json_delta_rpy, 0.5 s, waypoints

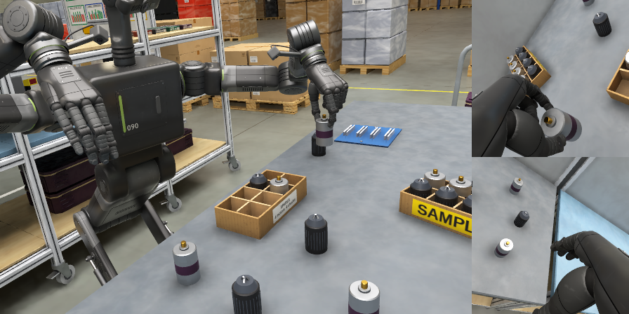R 498 -304 252, 0 0 -100, 100 0 0, 96, tips 15 -12 123, 21 106 124, 4 106 125, -13 107 122, -28 104 102. L 548 253 161, 0 0 -100, -96 28 0, 21, tips 15 -21 124, 15 -72 125, 7 -43 64, -10 -41 58, -22 -41 53. Base. Camera 1139 -531 456, -72 59 -36, 66 75 -9

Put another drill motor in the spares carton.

{"right": {"position": {"x": -0.2, "y": -0.5, "z": -0.2}, "thumb": {"thumb_x": -0.1, "thumb_y": 0.0, "thumb_z": 0.0}}, "left": {"position": {"x": 2.9, "y": -115.7, "z": -7.9}, "rotation": {"roll": -0.2, "pitch": -0.1, "yaw": -5.1}, "grip": 0.07, "thumb": {"thumb_x": 1.3, "thumb_y": -19.3, "thumb_z": -4.9}, "index": {"index_x": 2.3, "index_y": 18.9, "index_z": -4.9}, "middle": {"middle_x": 0.0, "middle_y": -1.0, "middle_z": -1.7}, "ring": {"ring_x": 0.1, "ring_y": -2.6, "ring_z": -2.3}, "little": {"little_x": 0.0, "little_y": -0.9, "little_z": -1.8}}, "base": {"forward": 0.0, "left": -0.1, "turn_left": 0.0}}
